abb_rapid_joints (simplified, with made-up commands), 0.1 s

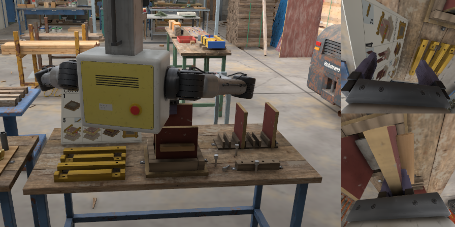R joints 75 36 -84 132 78 -98 -12, 354 -108 231, 1 -4 -100, 95 30 0, 18. L joints 66 48 -59 121 83 -101 -5, 450 199 288, 4 -13 -99, -95 -31 0, 94. Torso joints 359. Camera -1210 -423 826, 91 19 -36, 21 -98 2
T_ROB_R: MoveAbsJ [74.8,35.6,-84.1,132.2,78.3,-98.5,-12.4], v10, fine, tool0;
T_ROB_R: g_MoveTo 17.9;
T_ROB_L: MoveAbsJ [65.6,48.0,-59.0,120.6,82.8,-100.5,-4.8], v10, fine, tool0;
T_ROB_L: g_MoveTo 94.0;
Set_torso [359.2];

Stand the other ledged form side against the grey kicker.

T_ROB_R: MoveAbsJ [74.5,35.6,-84.3,132.2,77.6,-98.3,-12.5], v30, fine, tool0;
T_ROB_R: g_MoveTo 0.2;
T_ROB_L: MoveAbsJ [65.6,48.0,-59.0,120.5,82.7,-100.5,-4.8], v10, fine, tool0;
